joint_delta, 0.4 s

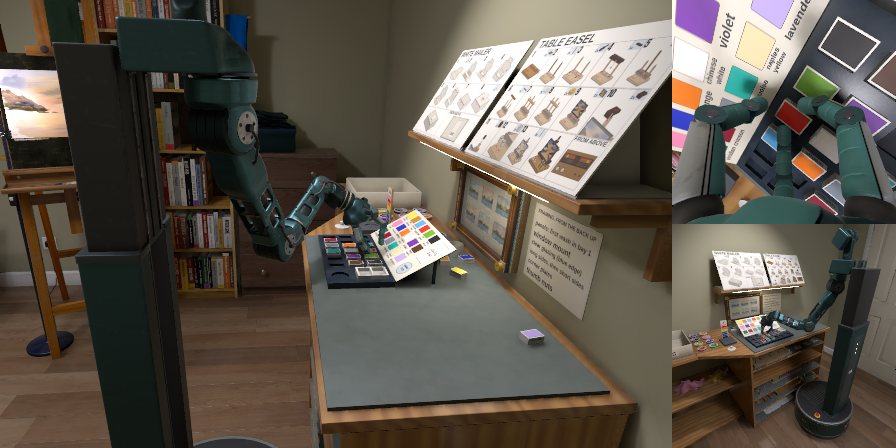R joints -58 24 91 -54 -76 -127, 466 352 874, 43 -2 -90, -90 2 -43, 38, tips 0 -30 152, 23 14 154, -22 13 154. Torso joints 635. Base. Camera 186 -849 1361, 13 94 -32, 99 -13 3

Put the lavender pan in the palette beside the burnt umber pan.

R505499538499476532502t500500500i500500500m497501498 B500500500
